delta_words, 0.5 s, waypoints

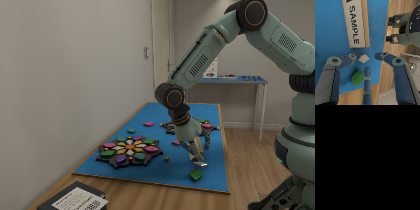R 140 366 678, 43 88 20, 76 -23 -61, 41, tips 0 -28 147, 24 14 147, -25 14 147. Base. Camera 433, -1 26 96, 100 3 0

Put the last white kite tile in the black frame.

R down 8 near 5 ccw 1 open 1t500500500i499500500m500500500 B500500500
